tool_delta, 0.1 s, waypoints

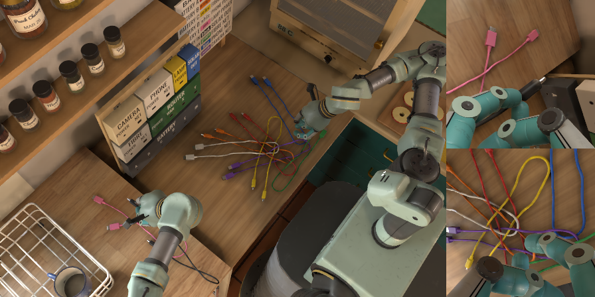R 265 1219 690, -41 90 10, 88 43 -21, 21, tips 0 28 101, 12 7 147, -12 7 147. L -201 1148 396, -55 77 31, -67 -63 39, 13, tips 0 -27 100, 7 -4 145, -7 -5 145. Base. Camera 1333, 2 89 45, 100 -2 0

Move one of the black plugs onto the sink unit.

R500500500500500499499t500500502i500500500m500500500 L476502592499496505487t500500500i491501496m508502496 B501499500
